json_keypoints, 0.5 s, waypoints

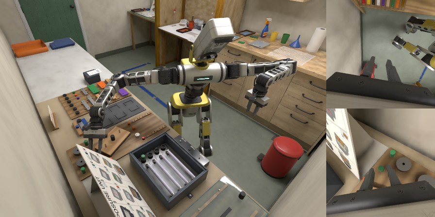R 377 -649 86, 66 -12 -74, -19 -98 0, 35. L 323 231 203, 0 -1 -100, -93 -37 0, 32. Base. Camera 1036 -410 888, -76 14 -64, 17 99 1
{"right": {"points": [298.3, -634.5, 175.5, 382.6, -622.2, 86.5, 372.2, -676.7, 86.4]}, "left": {"points": [323.1, 232.0, 322.7, 298.9, 221.7, 202.7, 347.7, 241.0, 202.7]}, "base": [0.0, 0.0, 0.000]}

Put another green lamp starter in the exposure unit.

{"right": {"points": [312.8, -634.6, 135.4, 397.0, -622.8, 46.3, 386.3, -677.3, 46.2]}, "left": {"points": [322.8, 231.9, 322.4, 298.5, 221.6, 202.4, 347.4, 240.9, 202.3]}}
